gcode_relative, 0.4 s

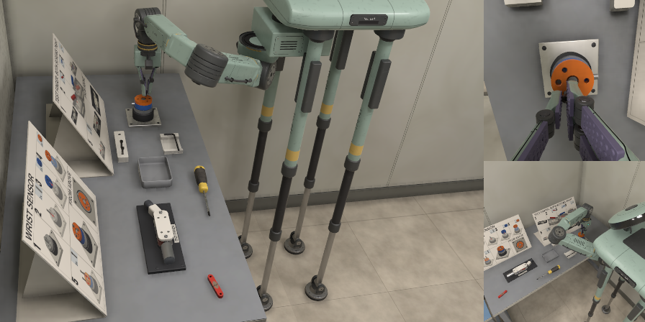R 561 -107 110, 0 0 -100, 100 -8 0, 5. Base. Camera 815 1570 1075, -28 -76 -59, -96 27 11

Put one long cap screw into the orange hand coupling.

G91 G1 X-0.1 Y-0.2 Z-9.3 A0.0 B0.0 C0.0 S0.0
